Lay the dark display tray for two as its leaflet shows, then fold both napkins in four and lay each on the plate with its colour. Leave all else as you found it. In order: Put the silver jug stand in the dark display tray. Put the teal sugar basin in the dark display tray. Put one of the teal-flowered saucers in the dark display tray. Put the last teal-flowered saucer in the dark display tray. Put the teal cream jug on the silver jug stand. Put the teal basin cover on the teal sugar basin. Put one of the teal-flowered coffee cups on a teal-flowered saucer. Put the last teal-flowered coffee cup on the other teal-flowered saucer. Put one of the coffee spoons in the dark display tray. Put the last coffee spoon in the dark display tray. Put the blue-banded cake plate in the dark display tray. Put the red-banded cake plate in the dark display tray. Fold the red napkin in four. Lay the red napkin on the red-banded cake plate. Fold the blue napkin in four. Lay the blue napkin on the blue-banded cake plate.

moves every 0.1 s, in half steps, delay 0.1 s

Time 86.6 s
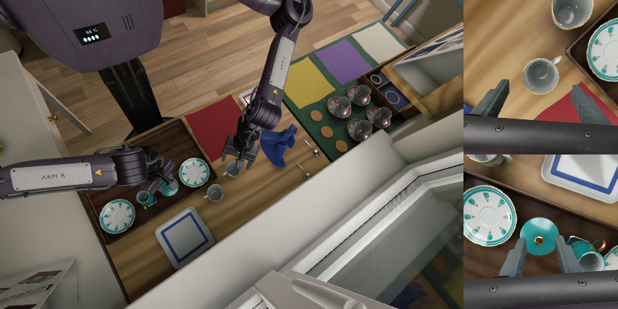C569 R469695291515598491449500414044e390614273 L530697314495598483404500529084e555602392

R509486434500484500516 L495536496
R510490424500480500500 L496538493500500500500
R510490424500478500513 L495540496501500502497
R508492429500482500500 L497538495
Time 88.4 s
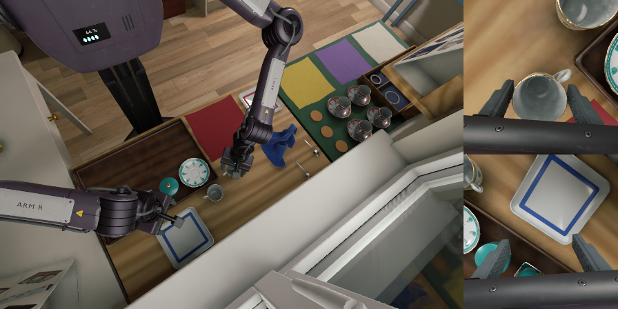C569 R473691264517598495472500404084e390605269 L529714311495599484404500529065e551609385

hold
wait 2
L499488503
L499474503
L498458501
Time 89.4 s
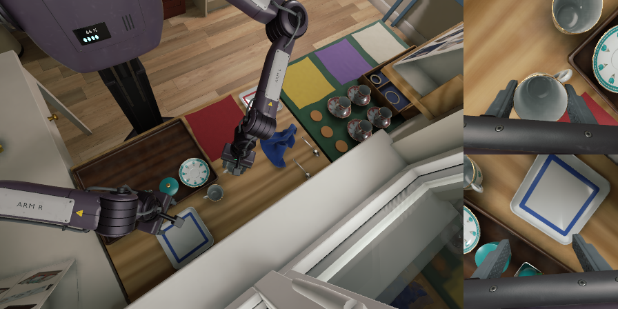C569 R473691264517598495472500404084e390605269 L528704311495599484404500529062e553605387

L441482496e495502477
L427490496e491506470
L422494496
L418498496
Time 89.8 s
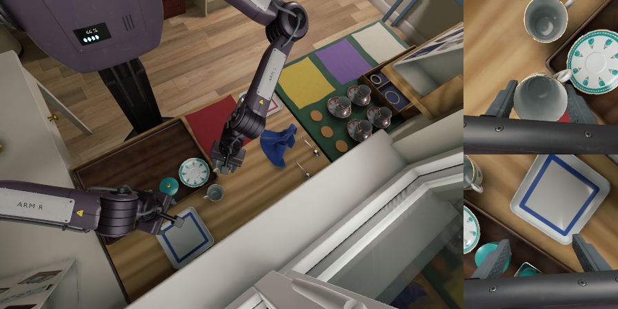C569 R473691264517598495472500404084e390605269 L517700310495599484404500528062e552606384

L421498497
L421496497
L425498497
L442508498
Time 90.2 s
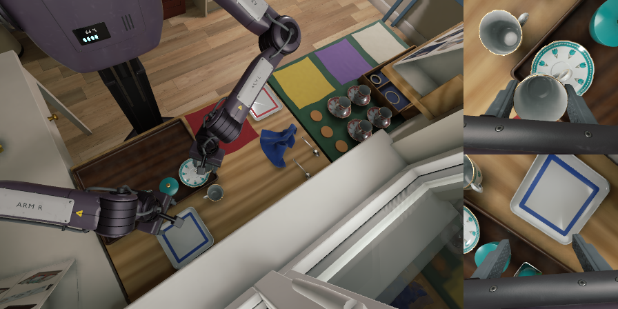C569 R473691264517598495472500404084e390605269 L499699309495599484404500529062e547610376

L464518499
L482528502498500501500
L494536501
L499532503e494506494
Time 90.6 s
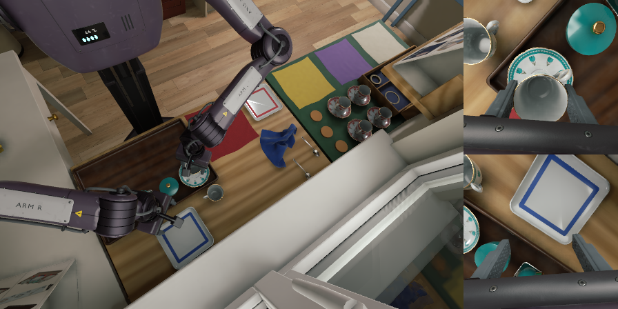C569 R473691263517598495472500404084e390605269 L490703308495599484404500528062e543614372

L499526503
hold
L499502503
L499498503
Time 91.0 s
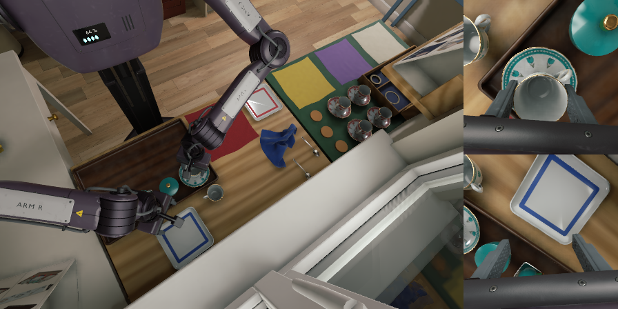C569 R473691264517598495472500404084e390606269 L490709308495599484404499529062e542616371

hold
L499500503
L501504502
L500508500
L498510501
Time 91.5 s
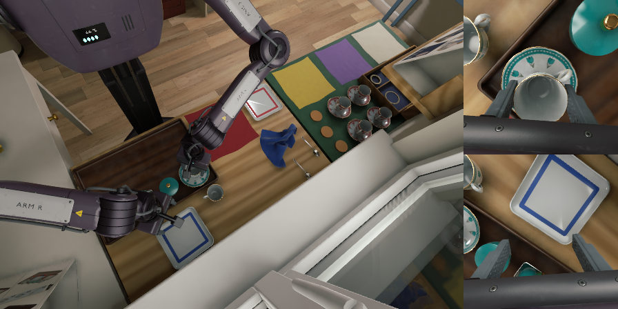C569 R473691264517598495472500404084e390606269 L490710308495599484404500529062e542616372

L498508501502500499500
L501504502
hold
hold
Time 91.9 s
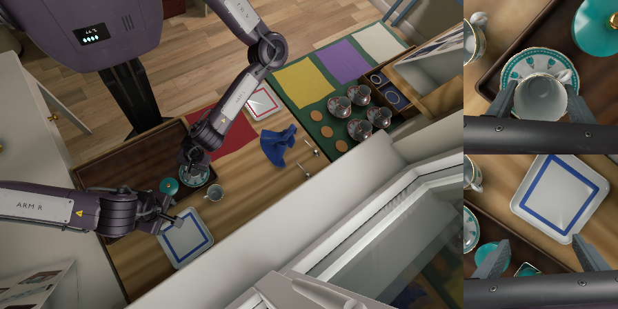C569 R473691264517598495472500404084e390606269 L490712308495599485404500529062e541617371

hold
hold
L498500501499500498518
hold
hold
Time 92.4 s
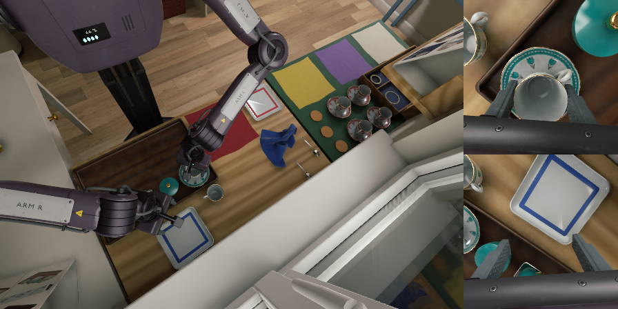C569 R473691264517598495472500404084e390606269 L490712308496599484404500529062e541617371

hold
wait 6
L501498502
hold
hold
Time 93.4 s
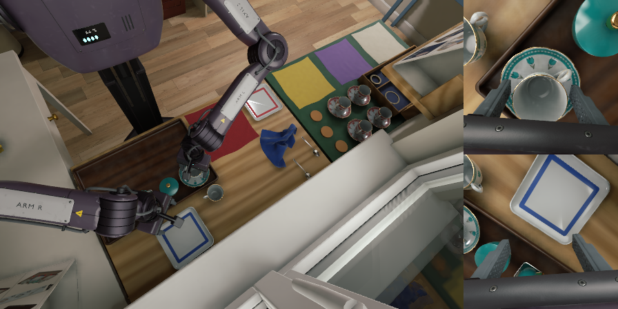C569 R473691264517598495472500404084e390606269 L491712308496599484404500529080e541617371

hold
L500488504
L501476506
L502462508
L504452510
